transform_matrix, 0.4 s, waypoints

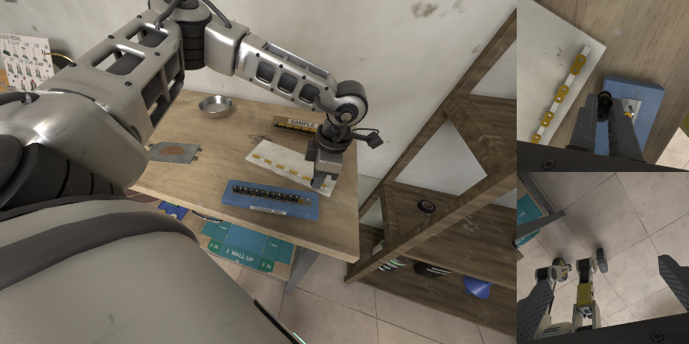R 373 -279 236, 0 0 -100, 0 -100 0, 110. L 427 117 67, 0 0 -100, -91 -42 0, 13. Base. Head 39 48. Camera 102 50 427, 53 42 -74, 62 -78 0
right matrix: 1.000 -0.001 0.000 0.373 -0.001 -1.000 0.000 -0.279 0.000 0.000 -1.000 0.236; gripper: 0.110
left matrix: 0.419 -0.908 0.004 0.427 -0.908 -0.419 0.002 0.117 -0.001 -0.004 -1.000 0.067; gripper: 0.013
base: 0.000 0.000 0.000
head: 0.674 0.832

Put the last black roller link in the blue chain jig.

right matrix: 1.000 -0.001 0.000 0.373 -0.001 -1.000 0.000 -0.279 0.000 0.000 -1.000 0.235
left matrix: 0.446 -0.895 -0.005 0.385 -0.895 -0.446 0.003 0.120 -0.005 0.002 -1.000 0.060; gripper: 0.000
